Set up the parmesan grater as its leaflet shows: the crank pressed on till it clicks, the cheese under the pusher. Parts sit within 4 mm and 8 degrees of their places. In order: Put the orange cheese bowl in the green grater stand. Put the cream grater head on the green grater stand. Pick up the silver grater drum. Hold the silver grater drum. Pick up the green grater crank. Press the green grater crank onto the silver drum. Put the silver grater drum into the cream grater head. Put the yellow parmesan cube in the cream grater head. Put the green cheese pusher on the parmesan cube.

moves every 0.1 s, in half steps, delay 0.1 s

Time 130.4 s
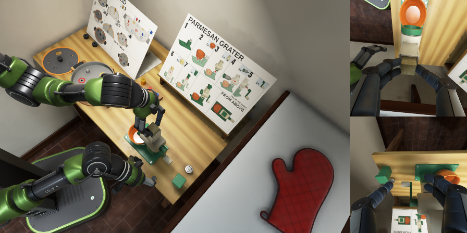C564 R492704292532591526425508566065t500458646i512540646m488540647e383671253 L497677324520595476570503571025t500521645i512479646m488478646e398660348

hold
R519500492t500498500i500503500m500503500 Lt500492498i500508498m500507498
R543500484 Lt500497499i500503499m500502499
R577502470m500502500 Lt500501500i500499500m500499500
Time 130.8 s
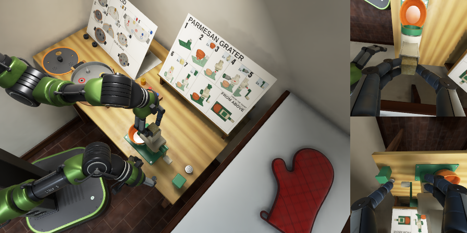C564 R492704292532591526425508566066t500458646i512541646m488541647e384671254 L497677324520595476570503571026t500521645i512479646m488479646e398660348

R603506461 L498496502t500502500i500498500m500498500
R618514456 L495480507t500503500i500497500m500497500
R618522458 L493462515t500503500i500496500m500496500
R595528470 L498442538t500509500i500491500m500491500
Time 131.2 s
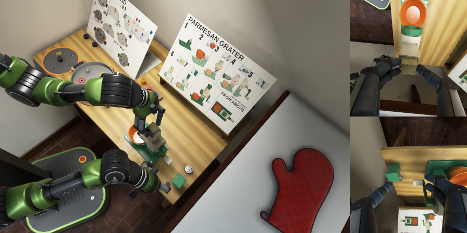C564 R504705288532591526425507566069t500457646i512543646m488543647e394672259 L497677325520595476570503571030t500524645i512477646m488477646e398660348

R565530485 L509436565m500493500
R534524497 L528448596
L544470614
L557488627m500499500
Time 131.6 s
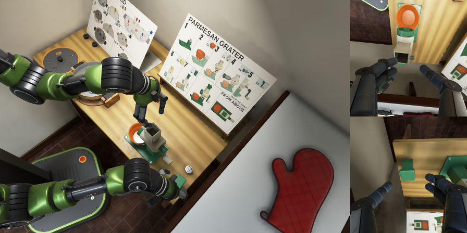C564 R519710283532591526425507566069t500457646i512543646m488543647e404671261 L498669331520595476570503571046t500532645i512469646m488469646e402658350

L561496630
L563498630
R498498500 L559498625
L549498606
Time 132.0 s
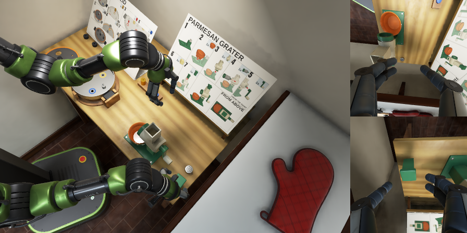C564 R520711283532591526425508566069t500457646i512543646m488543647e405671261 L508667353519595476571504571049t500533645i512468646m488468646e409654358

L536496581
L521496550
hold
hold
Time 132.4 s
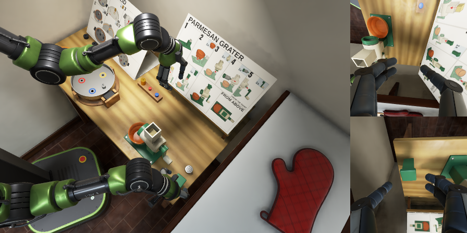C564 R520711283532591526425508566069t500457646i512543646m488543647e405671261 L515667366519595476571504571049t500533645i512468646m488468646e414651364

hold
hold
R505514506t500502500i500498500m500498500
R509530509498500500500t500510499i500492500m500492500
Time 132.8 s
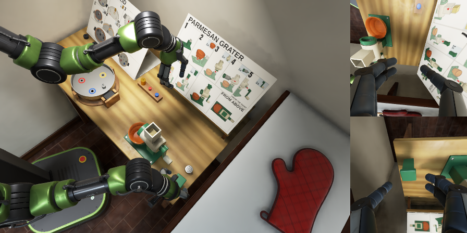C564 R520711283532591526425508566069t500457646i512543646m488543647e405671261 L516667368520595476570503571049t500533645i512468646m488468646e414650365

R516546515t500503499i500497500m500497500
R516552517t500512498i500490499m500490499
R516550515t500497500i500501500m500501500
R513540513
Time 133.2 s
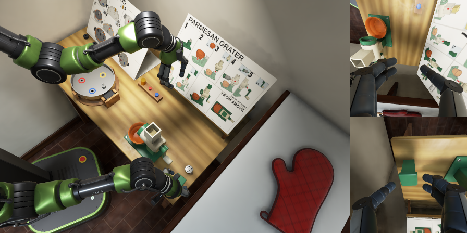C564 R523718285532591525425508566052t500466644i512535646m488535646e407671262 L516667368520595476570503571049t500533645i512468646m488468646e414650365

R507526507
hold
hold
Rm500501500
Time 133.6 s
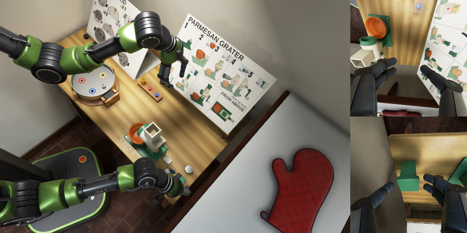C564 R524722286532591525425508566062t500460645i512539646m488539647e409671263 L516667368520595476570503571049t500533645i512468646m488468646e414650365

R498498500
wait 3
Rt500508500i500492500m500492500
Rt500512500i500488500m500488500
Rt500512500i500488500m500488500
Rt500503500i500498500m500498500
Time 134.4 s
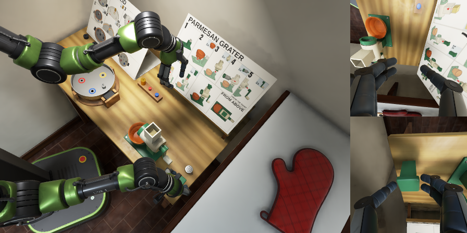C564 R524723286532591525425508566045t500468645i512531646m488531647e409671263 L516667368520595476570503571049t500533645i512468646m488468646e414650365

Rt500510497i500493498m500493498
Rt500518494i500486496m500486496
Rt500523492i500482495m500481495
Rt500521493i500482495
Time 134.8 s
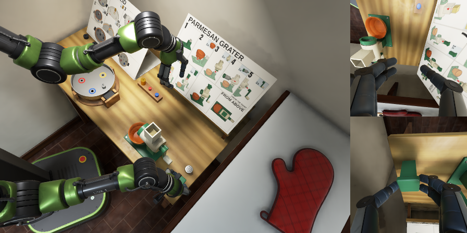C564 R524723286532591525425508566039t500472644i512528646m488529646e409671263 L516667368520595476570503571049t500533645i512468646m488468646e414650365

R498488500t500521493i500481495m500481495
R498472500
R496444502500502498500
R493414509
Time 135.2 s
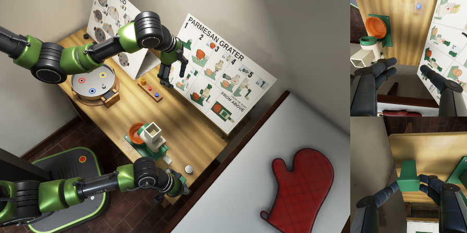C564 R524720286532591525425508566038t500473644i512528646m488528646e409671263 L516667368520595476570503571049t500533645i512468646m488468646e414650365

R484390518500502496500
R473376529501502494500
R466372538501504492500
R460372542501504490500
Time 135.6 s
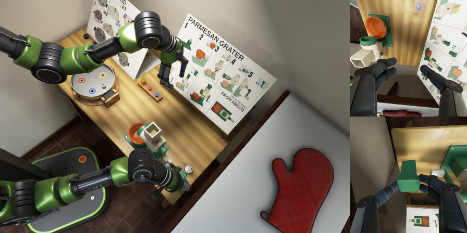C564 R522704289535590525427510567038t500473644i512528646m488528646e408671263 L516667368520595476570503571049t500533645i512468646m488468646e414650365

R460372544501504490500
R458372544501504490500
R458372546501506490500
R457374549501506490500
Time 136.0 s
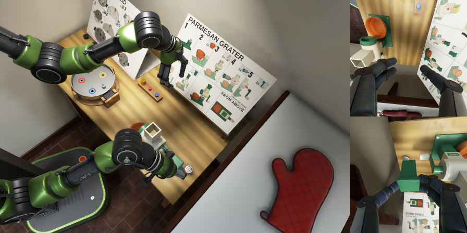C564 R516684296541588524429514569038t500473644i512528646m488528646e407671264 L516667368520595476570503571049t500533645i512468646m488468646e414650365

R451378553501506488500
R446386560499504488500
R435400573499504490500
R426422584501504490500
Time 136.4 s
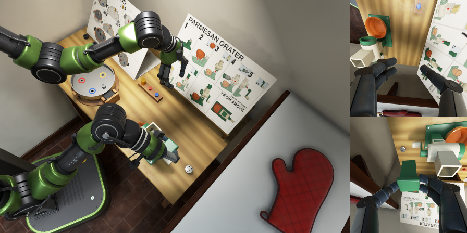C564 R509665304547585523432519571038t500473644i512528646m488528646e409671267 L516667368520595476570503571049t500533645i512468646m488468646e414650365

R421448590501504492500
R421472590501504492500
R431496577
R453518553 L498498500
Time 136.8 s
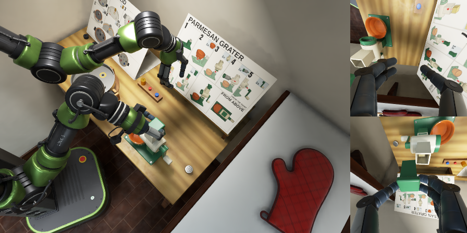C564 R497657318552583522435522573038t500473644i512528646m488528646e410670272 L516667368520595476570503571049t500533645i512468646m488468646e414650365

R473526527
hold
hold
hold
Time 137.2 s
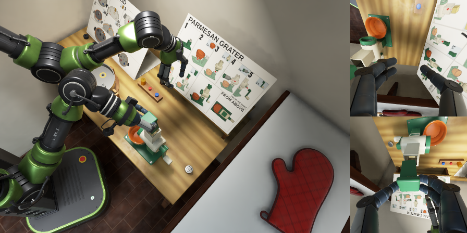C564 R493660323553582521435522573038t500473644i512528646m488528646e407670272 L516667368520595476570503571049t500533645i512468646m488468646e414650365

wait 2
R498498500
R498500500
R500506500504496498500
R502514500508494495500
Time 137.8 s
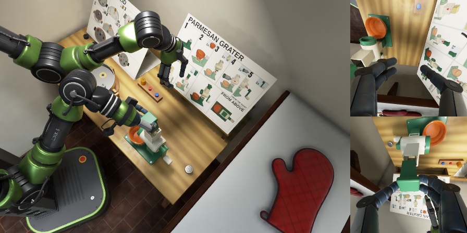C564 R493660323552582522435522573038t500473644i512528646m488528646e407670272 L516667368520595476570503571049t500533645i512468646m488468646e414650365

R500518498507494493500
R498520498506496495500
R498516498
R496512500
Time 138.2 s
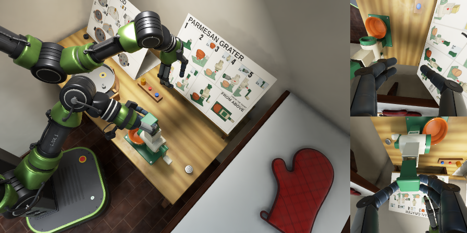C564 R493663323554580526434521572038t500473644i512528646m488528646e404671269 L516667368520595476570503571049t500533645i512468646m488468646e414650365

R496508500
R496504500500500504500
R500502500501500510500
R504500500500500516500
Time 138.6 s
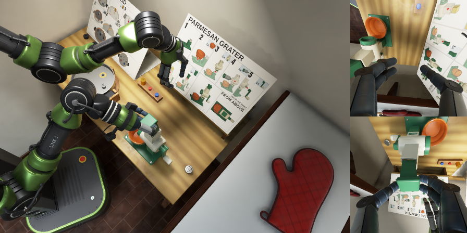C564 R493665323553581527433520572038t500473644i512528646m488528646e403671267 L516667368520595476570503571049t500533645i512468646m488468646e414650365

R510502499500500522500
R514504499500500524500
R516508500500500524500
R514514501500500522500
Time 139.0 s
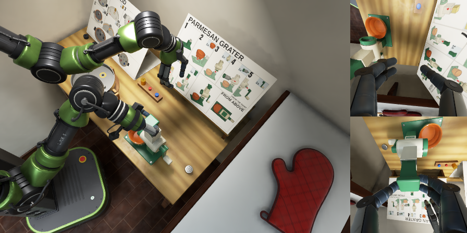C564 R495666323544586527431512572038t500473644i512528646m488528646e408670271 L516667368520595476570503571049t500533645i512468646m488468646e414650365

R510520501500500516500
R504526500
R500528498
R498528498
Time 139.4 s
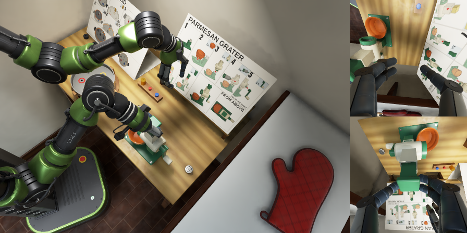C564 R497669323536589526431507572038t500473644i512528646m488528646e412669274 L516667368520595476570503571049t500533645i512468646m488468646e414650365

R498522500
R498514500
hold
hold
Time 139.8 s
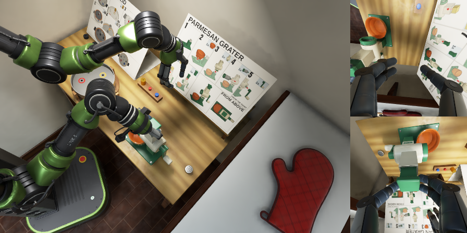C564 R497673323536590526431507572038t500473644i512528646m488528646e410670272 L516667368520595476570503571049t500533645i512468646m488468646e414650365

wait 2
R498500500t500510498i500490498m500490498
Rt500501500i500499500m500499500
Rt500499500i500501500m500501500
Rt500498500i500503500m500503500
Rt500497500i500504500m500504500
Rt500492500i500508500m500508500
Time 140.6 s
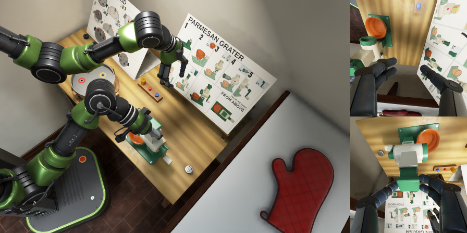C564 R497673323536590526431507572042t500470644i512530646m488530647e410670272 L516667368520595476570503571049t500533645i512468646m488468646e414650365

Rt500492501
Rt500494501i500505500m500505500
Ri500503500
Rt500498500
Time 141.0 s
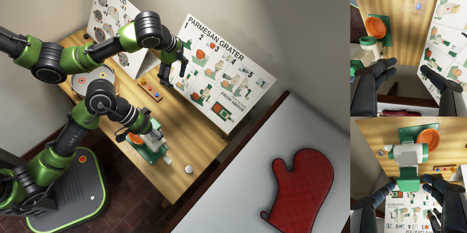C564 R497673323536590526431507572057t500462645i512537646m488537647e410670272 L516667368520595476570503571049t500533645i512468646m488468646e414650365

hold
hold
R494488497
R487472491
R483446476
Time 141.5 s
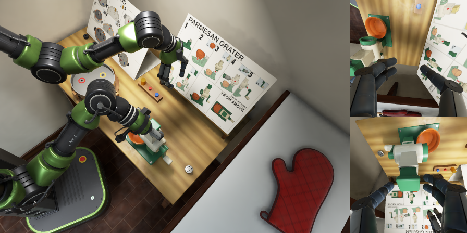C564 R497673323536590526431507572060t500460645i512538646m488538646e410670272 L516667368520595476570503571049t500533645i512468646m488468646e414650365

R485422453
R499410426
R516410404
R533416390
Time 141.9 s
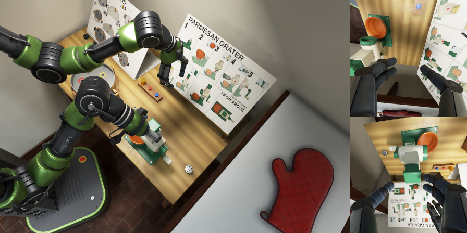C564 R495663317536589527431506572060t500460645i512538646m488538646e412670273 L516667368520595476570503571049t500533645i512468646m488468646e414650365

R543422385
R539430393
R531444412
R520460440
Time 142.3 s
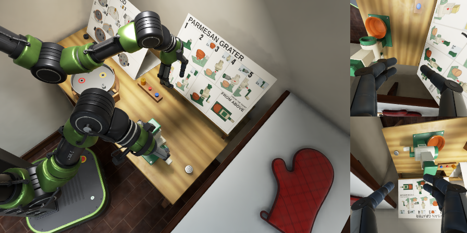C564 R501650300536589527430506572060t500460645i512538646m488538646e420668272 L516667368520595476570503571049t500533645i512468646m488468646e414650365

hold
R503490486
R500496496
hold
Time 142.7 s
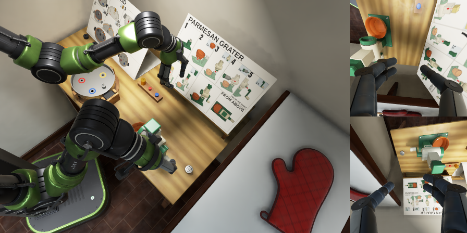C564 R504646293536590527431506572060t500460645i512538646m488538646e425667271 L516667368520595476570503571049t500533645i512468646m488468646e414650365

hold
hold
hold
R496498502
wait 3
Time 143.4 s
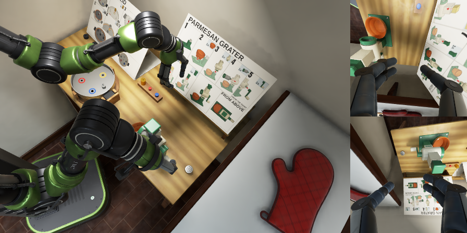C564 R504645293536590527431507572060t500460645i512538646m488538646e425667271 L516667368520595476570503571049t500533645i512468646m488468646e414650365

hold
hold
hold
hold
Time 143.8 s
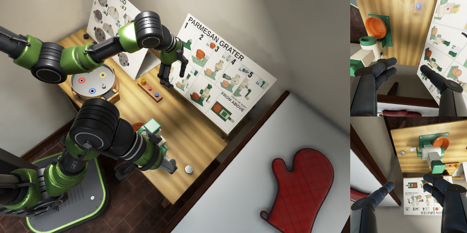C564 R504645293536590527431507572060t500460645i512538646m488538646e425667271 L516667368520595476570503571049t500533645i512468646m488468646e414650365

hold
hold
hold
hold
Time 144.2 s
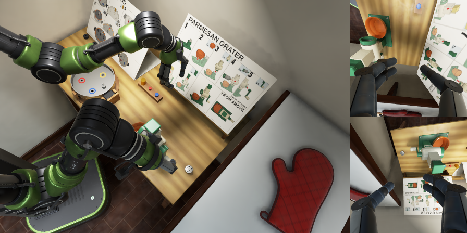C564 R504645293536590527431507572060t500460645i512538646m488538646e425667271 L516667368520595476570503571049t500533645i512468646m488468646e414650365

done
